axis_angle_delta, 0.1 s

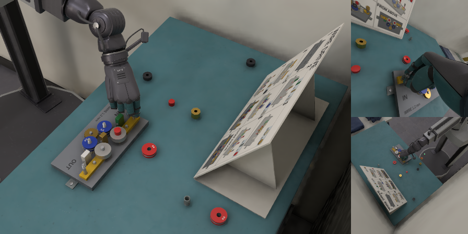R 668 37 60, 0 0 -100, 86 -51 0, 5, tips 15 37 122, 23 61 123, 6 52 121, -8 29 68, -17 30 61. Base. Camera 1211 -422 890, -41 48 -77, 75 66 1

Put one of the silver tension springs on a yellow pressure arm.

position: 0.0 -0.1 -0.5; rotation: 0.27 -0.40 0.88 0.1; gripper: 0.0; thumb: 0.2 0.5 -0.2; index: -0.1 -0.5 -0.1; ring: 0.0 0.0 -0.1; little: 0.1 0.0 0.1
base: 0.0 0.0 0.0
